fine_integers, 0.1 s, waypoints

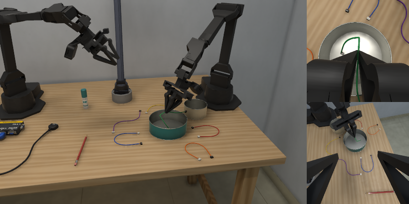R 293 -1 297, 6 66 -75, 100 -9 1, 66. L 286 189 84, 22 -42 -88, -90 -43 -2, 1. Camera 1145 66 566, -89 7 -46, 8 100 0
29266,-104,29714,-18835,-17337,-7265,6600,28626,18929,8410,23880,-15237,6180,56

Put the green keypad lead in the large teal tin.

29292,-72,29740,-18835,-17326,-7290,6600,27724,18036,6035,24259,-15555,5421,1
